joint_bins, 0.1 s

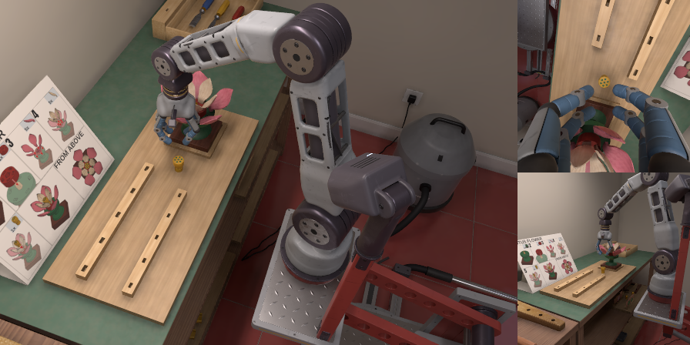R joints 19 12 117 0 51 -36, 724 -142 165, 0 0 -100, 96 29 0, 26, tips 18 -21 146, 18 21 146, -18 21 146, -18 -21 147. Torso joints 352. Base. Camera 356 687 1147, 11 -62 -78, -96 -28 9

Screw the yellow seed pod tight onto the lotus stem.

128 131 131 128 122 128 53 128 128 128 128 128 128 128 128 128 128 128 128 128 128 128 128
